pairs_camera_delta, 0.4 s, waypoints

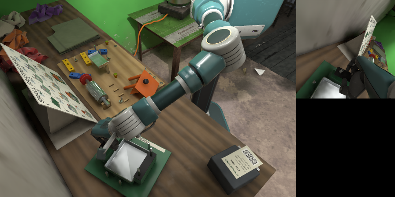R -147 163 729, 1 65 76, -86 -39 34, 13, tips 17 28 106, 18 66 108, 6 45 63, -10 43 56, -22 41 51. Base. Camera 1556, -2 -64 -77

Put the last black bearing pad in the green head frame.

position x=+0 y=+2 z=+2 rotation rx=+0.2 ry=+0.2 rz=-0.2 grip=-13 thumb thumb_x=+1 thumb_y=+4 thumb_z=-1 index index_x=+1 index_y=-7 index_z=-3 middle middle_x=+0 middle_y=+0 middle_z=+1 ring ring_x=+0 ring_y=+0 ring_z=+0 little little_x=+0 little_y=+0 little_z=+0
